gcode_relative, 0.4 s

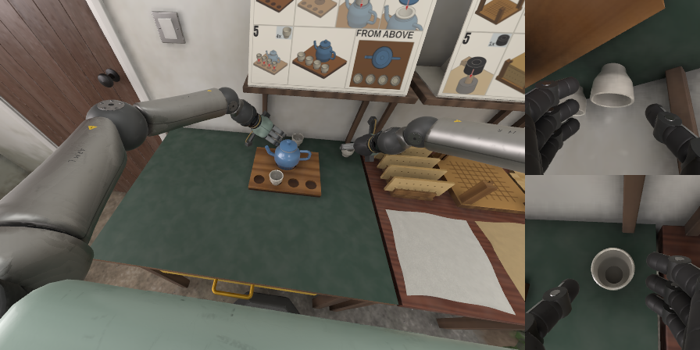R 740 -283 849, 66 9 -74, 14 -99 0, 65, tips 0 -42 145, 23 41 146, 0 40 147, -23 40 146. L 787 47 845, 48 -44 -76, 67 74 0, 65, tips 0 42 145, 23 -40 147, 0 -40 147, -23 -41 147. Base. Camera 131 9 1383, 62 8 -78, 13 -99 0

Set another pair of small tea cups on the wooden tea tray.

T1 G91 G1 X6.5 Y1.5 Z-7.8 A0.0 B0.0 C0.0 S65.5
T2 G91 G1 X3.8 Y-4.5 Z-6.9 A0.0 B0.0 C0.0 S65.5
